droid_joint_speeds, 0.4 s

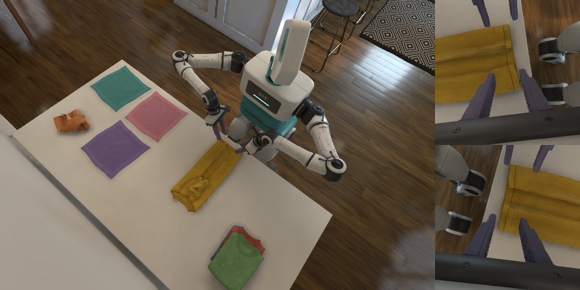R joints 84 51 -82 130 -86 70 -22, 336 -71 874, 0 42 -91, 98 17 8, 44. L joints 104 49 -104 136 -90 55 2, 328 55 876, 10 -43 -90, -99 -8 -7, 46. Torso joints 278. Base. Camera 970 332 2128, -40 -26 -88, -67 73 9

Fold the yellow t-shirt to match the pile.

[-0.12, -0.01, -0.13, 0.06, -0.28, -0.22, 0.28, 0.65, -0.11, 0.06, -0.08, 0.02, -0.17, -0.09, -0.02, 0.64, 0.007, 0.000, 0.000, 0.000]
